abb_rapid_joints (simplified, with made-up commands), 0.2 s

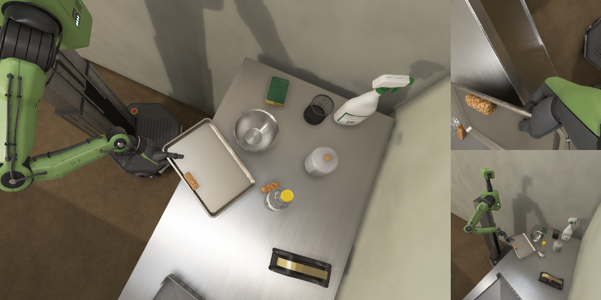R joints -39 53 128 -44 -134, 391 -350 57, 99 0 -11, -11 -14 -98, 0, tips 16 41 124, 21 54 126, 3 52 125, -13 48 121. Torso joints 929. Camera 543 -582 1024, 1 26 -97, 100 0 1
MoveAbsJ [-39.3,52.8,128.1,-44.3,-134.0], v10, fine, tool0;
g_MoveTo 0.0;
Set_thumb [16.0,40.8,123.9];
Set_index [21.4,54.3,125.8];
Set_middle [3.2,51.6,125.0];
Set_ring [-12.8,48.0,121.0];
Set_torso [929.5];

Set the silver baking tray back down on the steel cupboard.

MoveAbsJ [-41.0,53.3,124.2,-37.6,-136.2], v150, fine, tool0;
g_MoveTo 0.3;
Set_thumb [17.2,80.0,100.8];
Set_index [18.1,22.9,107.3];
Set_middle [4.3,44.1,121.1];
Set_ring [-11.4,45.4,119.9];
Set_torso [927.1];
